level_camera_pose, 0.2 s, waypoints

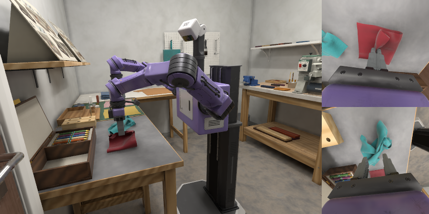R -252 213 992, 0 100 0, 95 0 30, 42. L -202 317 766, 1 100 -1, 24 -1 -97, 3. Base. Camera 376, -1 26 97, 100 5 0
R437553498500600500595500530042 L449579442501600499524499403003 B500500500

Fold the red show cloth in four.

L448586448500600501524501403000
